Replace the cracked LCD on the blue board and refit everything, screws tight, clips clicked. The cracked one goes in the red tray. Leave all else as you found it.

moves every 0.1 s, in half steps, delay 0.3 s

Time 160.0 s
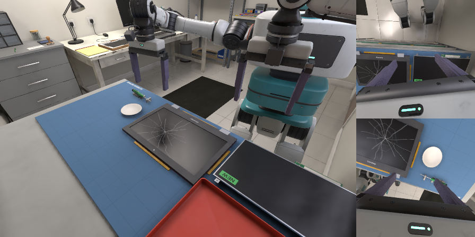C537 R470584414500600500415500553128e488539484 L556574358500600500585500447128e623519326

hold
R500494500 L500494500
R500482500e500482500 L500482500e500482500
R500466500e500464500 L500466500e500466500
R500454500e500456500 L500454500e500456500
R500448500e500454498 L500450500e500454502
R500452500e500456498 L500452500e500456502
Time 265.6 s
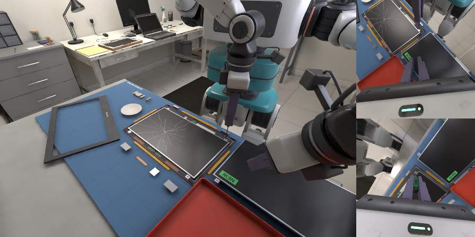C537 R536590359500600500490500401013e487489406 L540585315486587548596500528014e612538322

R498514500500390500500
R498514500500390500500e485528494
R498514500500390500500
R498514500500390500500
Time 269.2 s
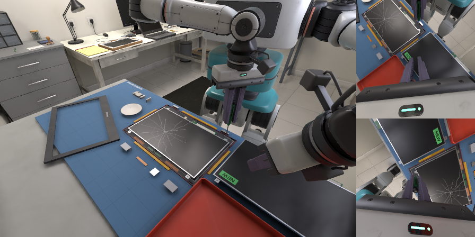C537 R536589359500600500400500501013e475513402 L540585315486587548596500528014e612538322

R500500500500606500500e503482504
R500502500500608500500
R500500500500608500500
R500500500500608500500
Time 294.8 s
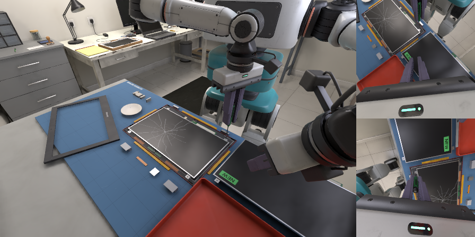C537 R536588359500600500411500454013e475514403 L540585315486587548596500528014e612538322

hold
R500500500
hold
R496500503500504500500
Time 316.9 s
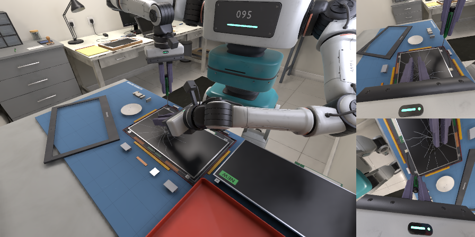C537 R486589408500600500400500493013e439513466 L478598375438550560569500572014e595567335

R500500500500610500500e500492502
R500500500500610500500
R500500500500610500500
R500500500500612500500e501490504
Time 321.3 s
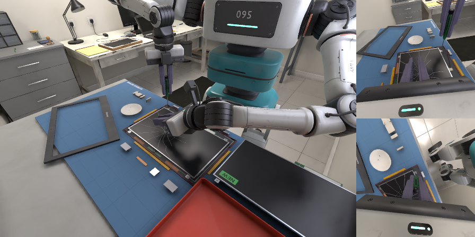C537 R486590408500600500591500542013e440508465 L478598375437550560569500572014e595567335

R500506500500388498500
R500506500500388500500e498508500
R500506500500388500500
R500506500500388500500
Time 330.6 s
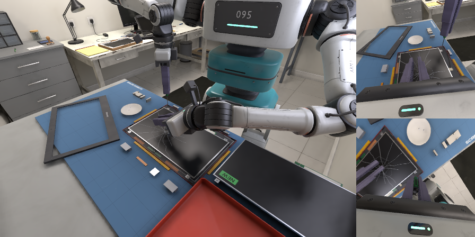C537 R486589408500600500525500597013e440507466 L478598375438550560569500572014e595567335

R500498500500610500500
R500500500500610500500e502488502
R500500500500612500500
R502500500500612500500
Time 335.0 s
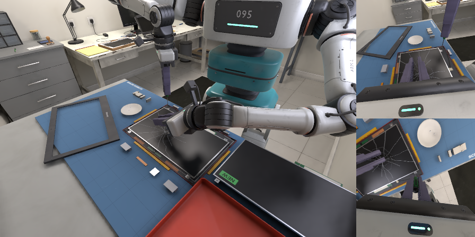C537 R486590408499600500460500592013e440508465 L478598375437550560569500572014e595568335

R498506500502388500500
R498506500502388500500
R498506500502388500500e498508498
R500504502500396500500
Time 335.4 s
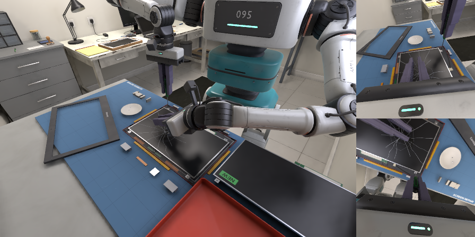C537 R486590408499600499405500532013e440509466 L478598375438550560569500572014e595568335

R500494502500434500500
R500480502500474500500
R500466500
R500462500e505478507
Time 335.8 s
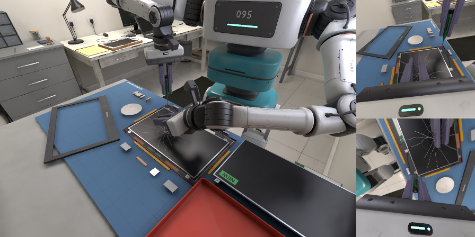C537 R486590408500600500410500457013e439511466 L478598375438550560569500572014e595568335

R500474500
hold
hold
hold
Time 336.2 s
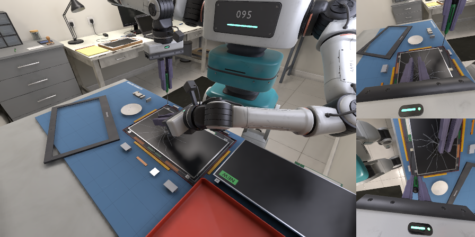C537 R486583408500600499412500452013e440507467 L478598375438550560569500572014e595568335

R476496499500516500500 L483504521500500500503
R449490499500532500500 L464506542
R425494501500540500500 L450508558
R411500501500540500500 L445510565
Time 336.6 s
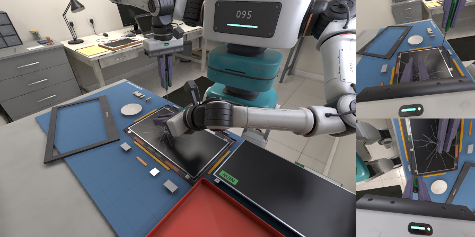C537 R484582408500600500410500456013e440508469 L477599376438550560569500572014e594568335

R405502500500538500500 L443510567500500500503
R405502500500538502500 L443510567
R409504501500538502500 L443508565
R419510500500538502500e502504516 L446508562
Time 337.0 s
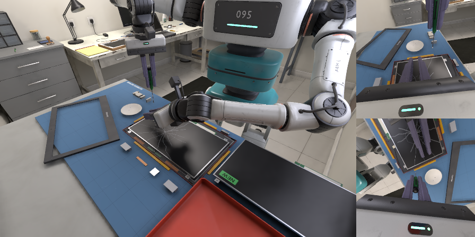C537 R466582408501600500401501485013e440512479 L465601390438550560570500572017e582568341

R449522499500538502500 L457508549
R482530499500536502500 L471506535
R498522500500522502500 L486502518
hold
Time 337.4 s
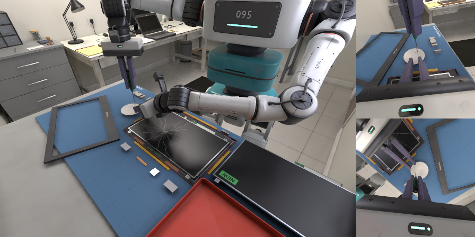C537 R449584408501600500401500514013e440514482 L454603403438550560570500572017e570568350

R502500500
L500500498
hold
hold
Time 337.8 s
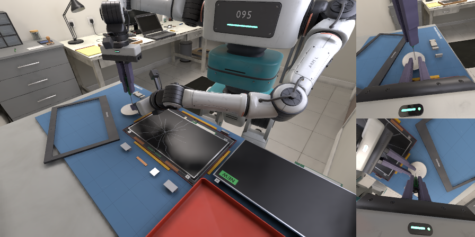C537 R449587408500600500403500524013e440515482 L452603405438550560569500572017e568568351

R500500500
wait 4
R500506500 L489510510
R500512498 L480518517
R498514498 L479518519
R500512500 L486512512
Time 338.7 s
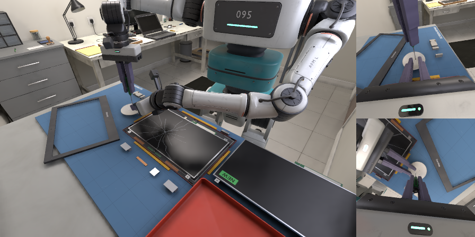C537 R449587408500600500403500523013e440515482 L451604406438550560569500572017e567568352

R500506500 L493506507
hold
hold
L500500500500500502483
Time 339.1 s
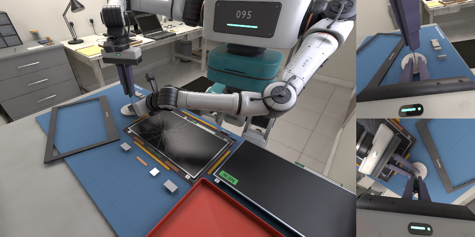C537 R449590408500600500403499523013e440516482 L448606409438550560570500572017e564569356

hold
hold
hold
R500498500
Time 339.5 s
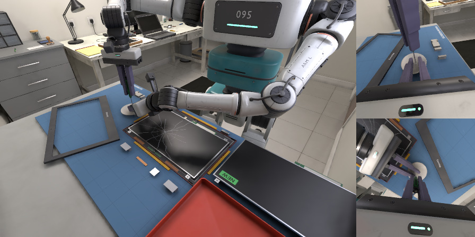C537 R449590408500600500403500523013e440516482 L448607409437550560570501572015e564569356

R500490500
R500480500
R500470500
R500466500
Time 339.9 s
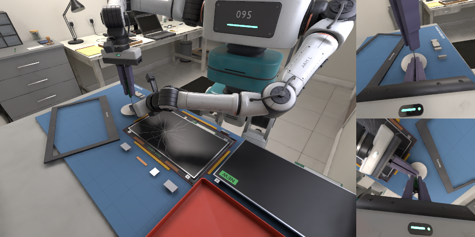C537 R449589408500600501403500523013e440516482 L448606409437550560569500572003e564569356

R500476500
hold
hold
hold
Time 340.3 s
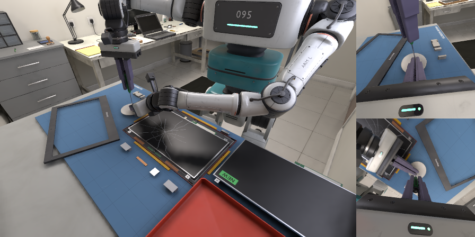C537 R449583408500600500403500523013e440514482 L448606409437550560569500572003e564569356

L500500500500500500511
hold
hold
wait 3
R500500498500526500500 L511490490
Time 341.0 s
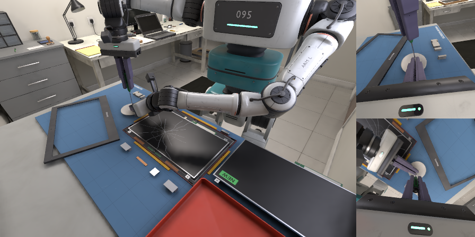C537 R449583408500600500403500523013e440514482 L448606409437550560570500572014e564569356

R500500498500570500500e500496500 L526470472
R502496488500584500500 L545464451
R503490467500564500500 L560470437
R504490445500546500500 L566482428
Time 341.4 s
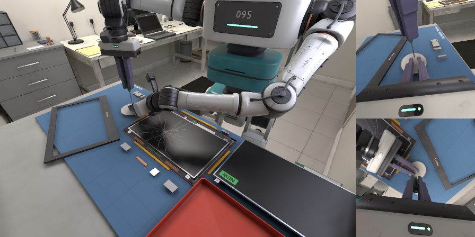C537 R449583408500600500407500538013e440514482 L449605408437550560569500572014e567568353

R505494424500538500500e499472425 L566492424
R505498412498538500500e504472415 L568496423
R507498408498538500500e509480410 L568498423
R507502412498538500500e512488415 L559498431
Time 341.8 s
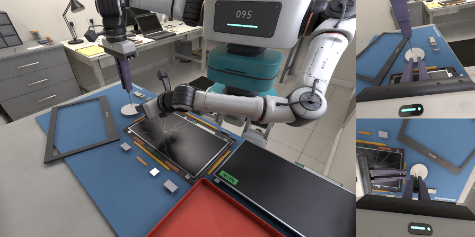C537 R449581399500600501434499575013e439510470 L462599393437550560569501572014e581568341

R506504414498538500500e516492417 L545498447
R503512435498538500500 L528498468
R503528465498538500500
R501528490498554502500
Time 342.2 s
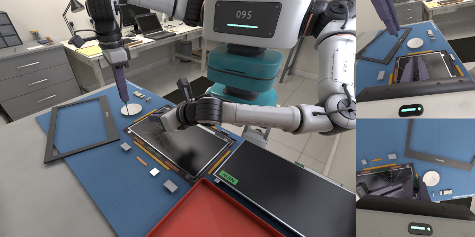C537 R451582379500600501459499591013e442506451 L476598377437549560569501572014e594568335

R498514500498580500500
R500502502500598500500e503488504
R500498502500604500500
R500498500500604500500
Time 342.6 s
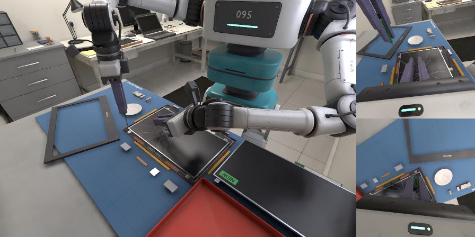C537 R451586372500600500496500600013e443507446 L478598375437549560569500572014e595568335

R500500500500604500500
R500500500500606500500e506484497
R500500500500606500500
R500500500500604500500
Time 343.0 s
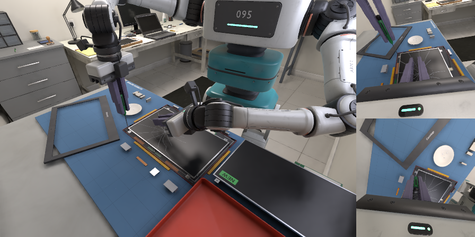C537 R451586373500600500567500574013e444505446 L478598375437550560570500572014e595568335

R500500500500604500500
R500500500500600500500e508484497
R500500500500592502500 L502500500
R500498500500570502500
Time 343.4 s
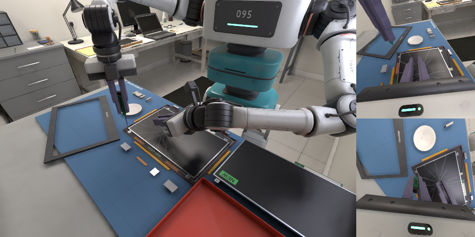C537 R451586373500600500600500494013e445502445 L478598375437550560569500572014e595568335

R500500500500542500500
R500500500500522500500
R500500500500510500500
R500500500500504500500
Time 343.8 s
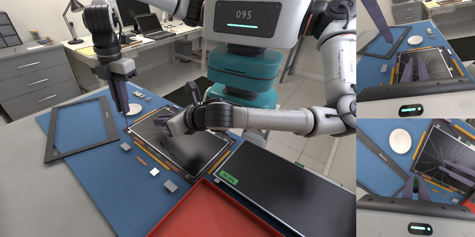C537 R451586373500600500585500447013e446500445 L478598375437550560569500572014e596568335

R500500500
hold
hold
R502510500
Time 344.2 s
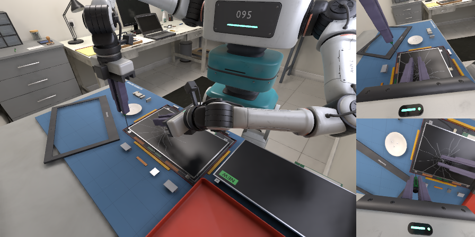C537 R451586373500600500581500441013e446500445 L478598375437550560569500572014e596568335

R502520500
R502522500
R500518500498508500500e494516501
R500510500498546500500e494512503
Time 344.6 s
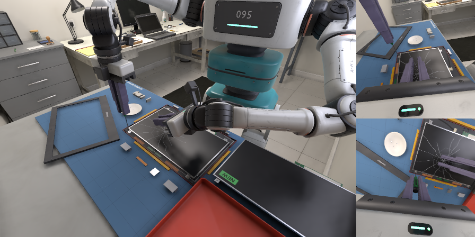C537 R452588373500600501581500441013e446501444 L478598375437550560569500572014e596568335

R500504500500588500500
R500504500500608500500e500500500
R500504500500612500500e496508503
R500504500500612500500
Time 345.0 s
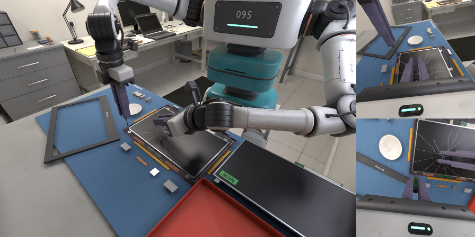C537 R452590373500600500557500418013e445502444 L478598375437550560570501572014e596568335

R500504500500612498500
R500504500500612500500e498504502
R500504502500612500500
R500504502500612500500
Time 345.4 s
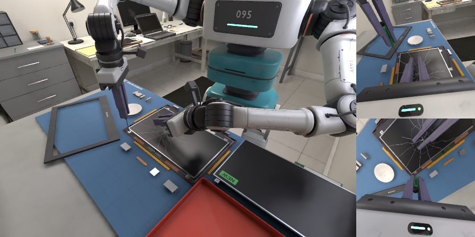C537 R452590373500600500477500403013e445502444 L478598375437550560569500572014e596568335

R500504500500606498500
R500504500500566500500
R500504500500524500500
hold
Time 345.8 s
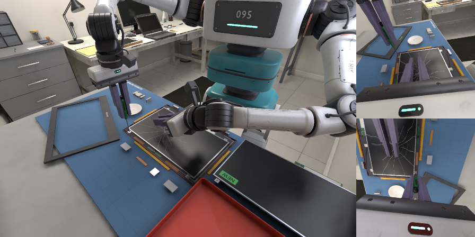C537 R452590373500600500411500455013e446501444 L478598375437550560570500572014e596568335

hold
R498510502
R498514502500494498500
R498516502502456500500
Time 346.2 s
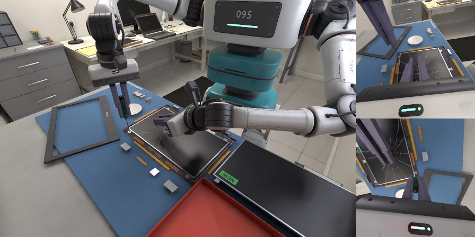C537 R452590373499600500409499458013e446501444 L478598375437550560570500572014e596568335

R500516500502414500500 L498502498
R500516502502394500500e494516501
R498516502500388498500e494514503
R498516502500388498500
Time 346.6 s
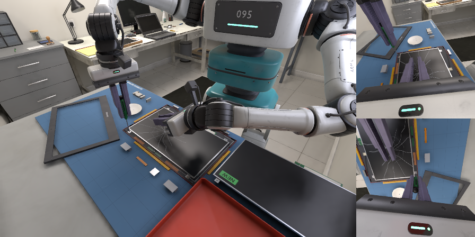C537 R452590373499600500427500432013e445502444 L478598375437550560569501572014e596568335

R498516502500388500500
R500516502500388500500
R498516500500388500500
R498516500502388500500
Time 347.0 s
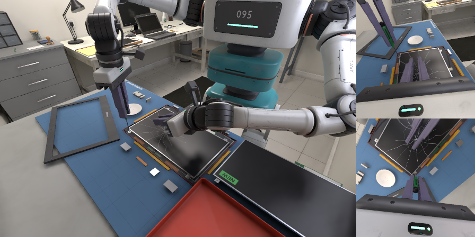C537 R452590373500600500500500400013e444505445 L478598375437549560569501572014e595568335

R498516500502388500500e496514501
R498516502500388500500e496510503
R498516502500390500500
R498516500500390500500
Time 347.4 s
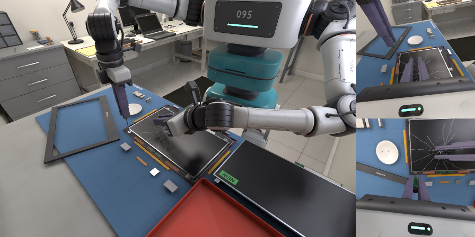C537 R452590372500600501574501433013e443508445 L478598375437550560569501572014e595568335

R498516500500388498500
R498516500500388498500
R500516500500388500500e498508500
R500516500500388500500
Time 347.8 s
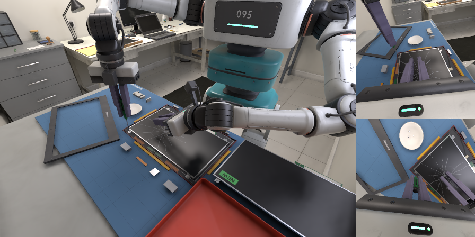C537 R452590373500600500600500509013e443510446 L478598375437550560569501572014e595568335

R500516500500388500500
R500516500500390498500
R500516500500390498500
R500516500500388498500e498508500
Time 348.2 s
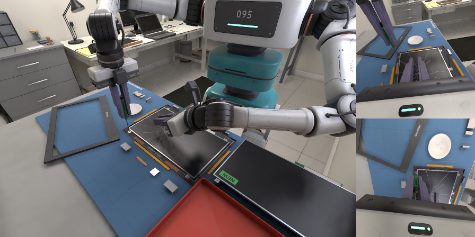C537 R452590373499600500561500580013e442512446 L478598375437550560569501572014e595568335

R500516500500388498500
R500516500500388500500
R500516502500388500500
R500516502502388498500
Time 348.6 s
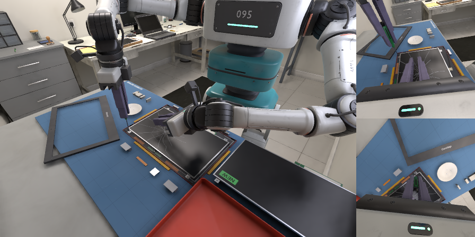C537 R452590373500600500483500598013e442513446 L478598375437550560569501572014e595568335

R500516500502388498500
R500516502502388500500e498508502
R500516502500396500500e498506502
R500516502500436498500
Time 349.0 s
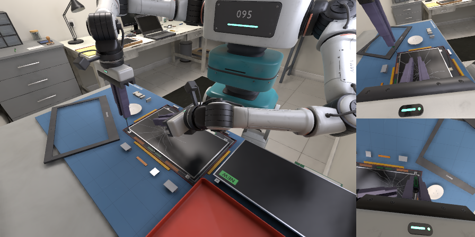C537 R452590373500600500416500554013e441515446 L478598375437550560569501572014e595568335

R498516502502476498500
hold
R500516502
R500514502
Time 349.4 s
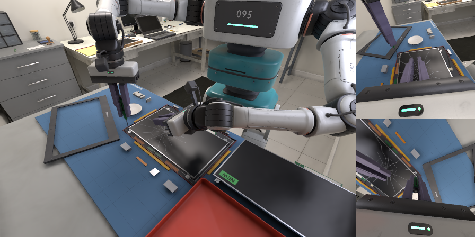C537 R452590373500600500400500507013e441516447 L478598375437550560569501572014e595568335

R500502502
R500492500500508500500
R500490500500546500500
R500492500500586500500
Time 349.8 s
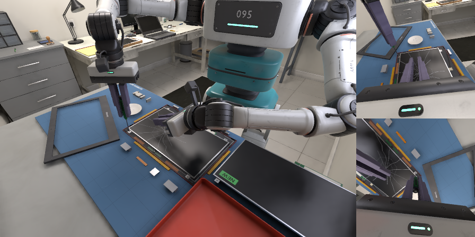C537 R452590373500600500400500507013e441516447 L478598375437550560569500572014e595568335

R500498500500606500500e502490500
R500500500500610500500
R500500500500610500500
R500500500500610500500e502490500
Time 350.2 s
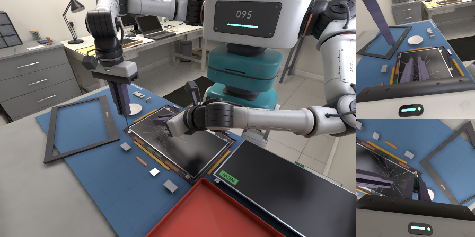C537 R452589373500600500418500557013e441514447 L478598375437550560570500572014e595568335

R500500498498610500500
R502500498498610500500
R500500500500608500500
R500500500500608498500e504488497
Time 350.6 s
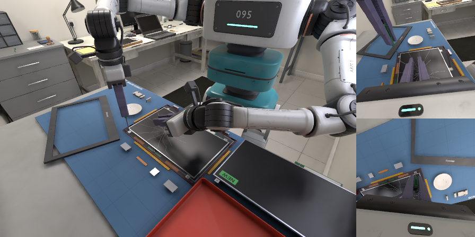C537 R452589372499600500487500599013e442512446 L478598375437550560570500572014e595568335

R500500500500610500500
R500500500500610500500
R500500500500610500500
R500500500500610500500
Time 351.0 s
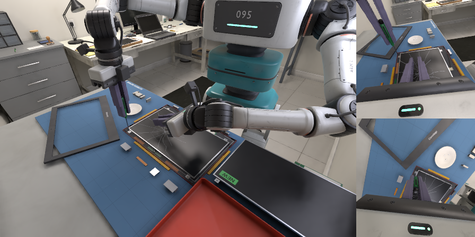C537 R452589372500600500564500577013e442510446 L478598375437550560570500572014e595568335

R500500500500610500500e504486499
R500500500498610500500
R500500500498610502500
R500500500500610500500
